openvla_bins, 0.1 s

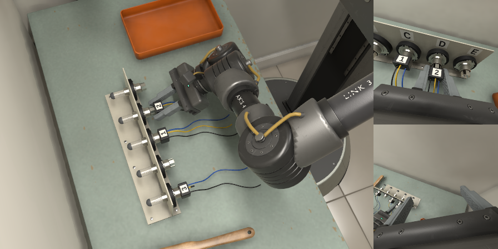R -261 -361 881, -45 78 43, -80 -56 19, 110. L -71 -37 1071, -80 48 36, -35 -86 37, 29. Camera 1016, 3 -41 -91

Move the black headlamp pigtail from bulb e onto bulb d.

128 128 128 128 128 128 255 126 129 128 128 128 128 0
